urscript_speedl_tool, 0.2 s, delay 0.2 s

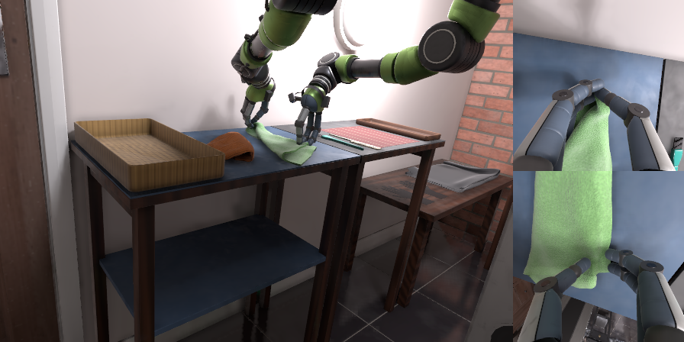R 155 225 987, -15 97 -20, 57 25 79, 22, tips 0 -20 146, 12 18 146, -12 20 146. L 6 207 1107, -14 90 41, 77 -17 62, 0, tips 0 3 144, 12 0 147, -12 -10 147. Base. Camera 1026, 3 32 95, 100 -9 0

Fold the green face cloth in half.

speedl(in_tool([0.000, 0.006, 0.000, 0.00, 0.00, 0.00]), a=5) # right
rq_move(240) # right
set_thumb([0.000, 0.017, -0.003]) # right
set_index([0.000, -0.012, 0.000]) # right
set_middle([0.000, -0.020, -0.004]) # right
speedl(in_tool([0.000, 0.000, 0.000, 0.00, 0.00, 0.00]), a=5) # left
rq_move(255) # left
set_thumb([0.000, 0.000, 0.000]) # left
set_index([0.000, 0.000, 0.000]) # left
set_middle([0.000, 0.000, 0.000]) # left
set_base([0.000, 0.000, 0.00])
